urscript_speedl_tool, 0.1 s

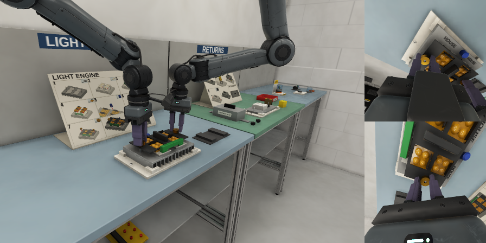R -9 294 781, -3 100 1, -99 -3 17, 24. L -125 295 655, 2 100 -1, 28 0 96, 23. Base. Camera 381, 2 32 95, 100 -5 0

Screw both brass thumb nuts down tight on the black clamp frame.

speedl(in_tool([0.000, 0.000, 0.000, 0.02, 0.01, 0.07]), a=5) # right
rq_move(150) # right
speedl(in_tool([0.000, 0.001, 0.000, 0.05, 0.01, 0.10]), a=5) # left
rq_move(151) # left
set_base([0.000, 0.000, 0.00])
